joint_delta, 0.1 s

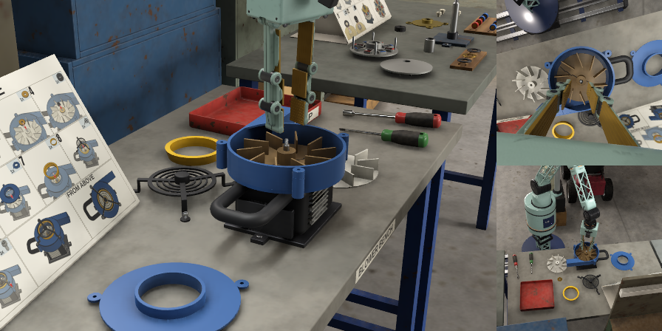R joints 3 30 112 -2 38 -132, 721 -48 192, 0 -2 -100, 77 64 -1, 44. Torso joints 104. Base. Camera 817 1106 603, -3 -92 -40, -100 3 0

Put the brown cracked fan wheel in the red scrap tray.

R500502497518505485500 B500500500
